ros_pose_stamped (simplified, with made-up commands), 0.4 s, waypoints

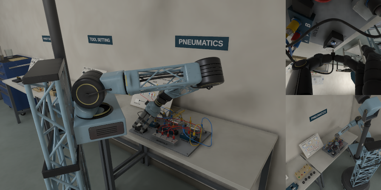R 362 383 92, -55 32 -77, -50 -87 0, 5, tips 0 -16 158, 30 94 177, 0 12 161, -30 95 177. Camera 58 -880 795, 23 90 -37, 96 -27 -6
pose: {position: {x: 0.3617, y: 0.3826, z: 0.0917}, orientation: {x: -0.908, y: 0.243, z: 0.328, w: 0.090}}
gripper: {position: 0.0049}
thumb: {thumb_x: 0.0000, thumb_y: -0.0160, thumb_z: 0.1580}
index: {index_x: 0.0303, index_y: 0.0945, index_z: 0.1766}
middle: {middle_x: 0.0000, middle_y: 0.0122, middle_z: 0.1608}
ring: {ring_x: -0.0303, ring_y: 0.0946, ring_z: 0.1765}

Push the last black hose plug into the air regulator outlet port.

pose: {position: {x: 0.3638, y: 0.3824, z: 0.0800}, orientation: {x: -0.909, y: 0.243, z: 0.328, w: 0.090}}
gripper: {position: 0.0000}
thumb: {thumb_x: 0.0000, thumb_y: -0.0080, thumb_z: 0.1530}
index: {index_x: 0.0303, index_y: 0.0925, index_z: 0.1776}
middle: {middle_x: 0.0000, middle_y: -0.0009, middle_z: 0.1538}
ring: {ring_x: -0.0303, ring_y: 0.0933, ring_z: 0.1766}
